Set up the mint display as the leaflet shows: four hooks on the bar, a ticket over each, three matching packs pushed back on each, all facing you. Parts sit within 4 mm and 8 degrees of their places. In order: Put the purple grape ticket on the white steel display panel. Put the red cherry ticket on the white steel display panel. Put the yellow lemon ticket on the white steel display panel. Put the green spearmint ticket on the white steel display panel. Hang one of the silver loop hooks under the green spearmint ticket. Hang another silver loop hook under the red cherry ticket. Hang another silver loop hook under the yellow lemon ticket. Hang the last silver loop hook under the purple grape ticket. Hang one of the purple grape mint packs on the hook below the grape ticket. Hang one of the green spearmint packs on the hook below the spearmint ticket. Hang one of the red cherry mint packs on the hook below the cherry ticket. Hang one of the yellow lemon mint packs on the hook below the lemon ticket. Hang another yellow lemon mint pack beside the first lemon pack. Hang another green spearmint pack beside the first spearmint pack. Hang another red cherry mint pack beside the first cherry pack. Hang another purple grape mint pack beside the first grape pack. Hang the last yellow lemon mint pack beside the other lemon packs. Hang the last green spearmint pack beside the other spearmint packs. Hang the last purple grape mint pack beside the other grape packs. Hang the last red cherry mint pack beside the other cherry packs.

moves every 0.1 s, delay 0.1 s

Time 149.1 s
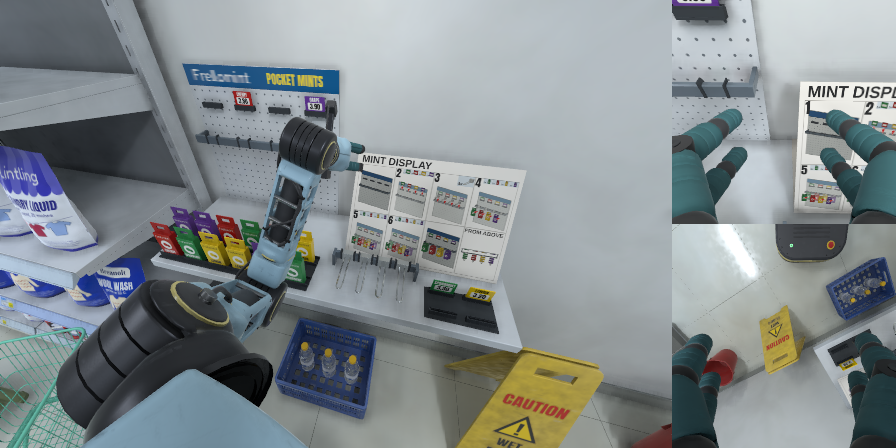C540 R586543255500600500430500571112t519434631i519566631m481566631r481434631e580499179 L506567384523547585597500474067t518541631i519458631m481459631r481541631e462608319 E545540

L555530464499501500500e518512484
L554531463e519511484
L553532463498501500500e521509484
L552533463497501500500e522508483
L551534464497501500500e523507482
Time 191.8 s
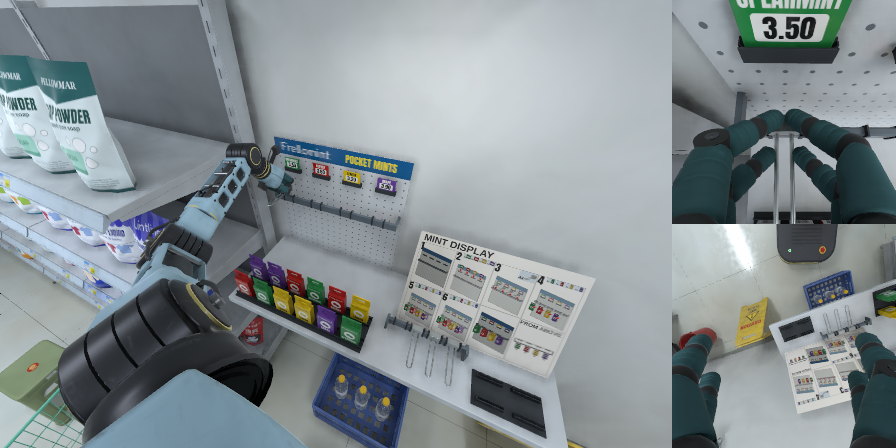C540 R586544255500600500430500571112t519434631i519566631m481566631r481434631e581499178 L456614433528577557590500457000t519508631i519492630m481486631r481515632e427584327 E545540

hold
hold
hold
L502498498
hold
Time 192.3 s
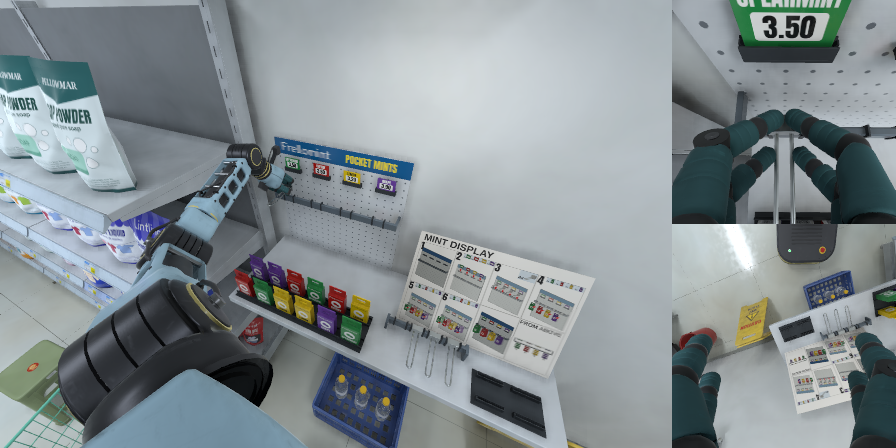C540 R586543255500600500430500571112t519434631i519566631m481566631r481434631e581499179 L456614433527577558590500457000t519508631i519492630m481486631r481515632e427584327 E545540

L501498497
hold
hold
hold
L500503498500501500500
L500508497
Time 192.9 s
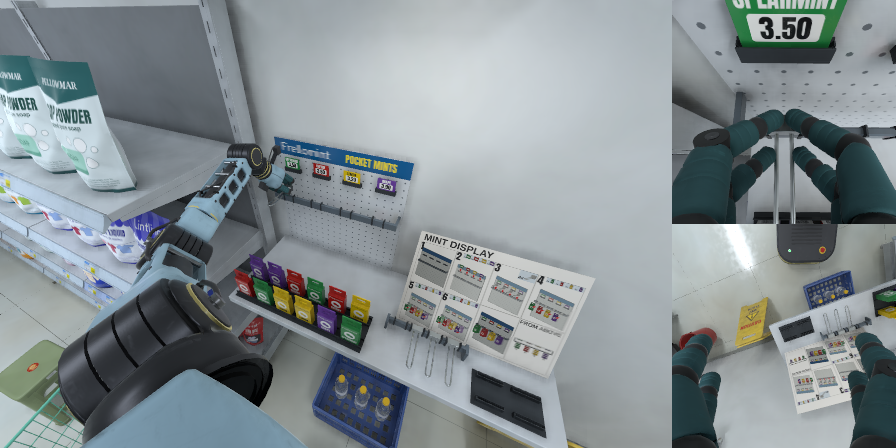C540 R586543255500600500430500571112t519434631i519566631m481566631r481434631e581499179 L457614433527577558590500457000t519508631i519492630m481486631r481515632e427584327 E545540

L500511497
L500513497
L500513498
L500513498
L500513498
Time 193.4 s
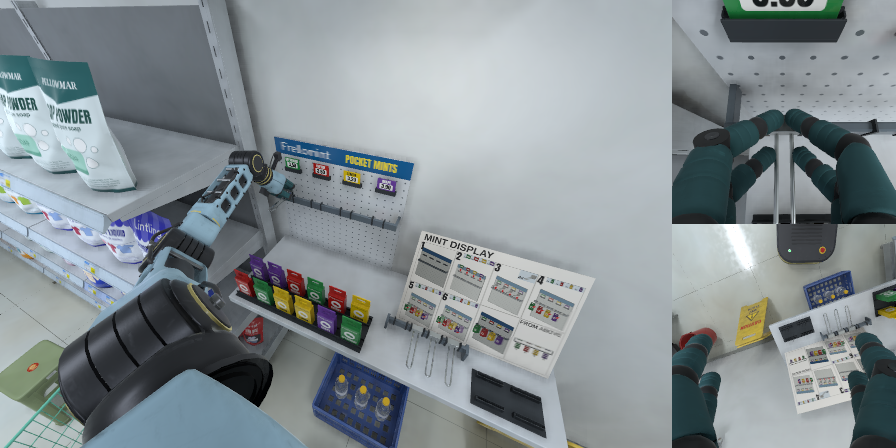C540 R586543255500600500430500571112t519434631i519566631m481566631r481434631e581499179 L457619433528577557590500456000t519508631i519492630m481486631r481515632e428587326 E545540

L500512498
L500508498
hold
hold
hold
